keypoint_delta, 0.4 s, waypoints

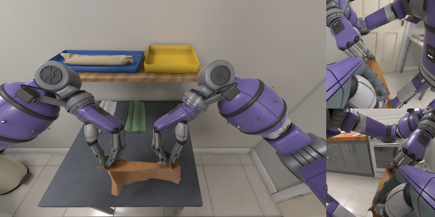R 16 301 129, 0 79 -62, -100 0 0, 0, tips 15 44 123, 21 56 125, 4 54 125, -13 51 122. L -139 305 129, 0 79 -62, -100 0 0, 0, tips 16 -42 123, 21 -56 125, 5 -55 125, -13 -52 122. Base. Head 0 45. Camera 560, 0 70 71, 100 0 0

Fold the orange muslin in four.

R499513506t502512495i499490496m500498499r500500500 L501531506t501488495i499508497m500503499r500500500
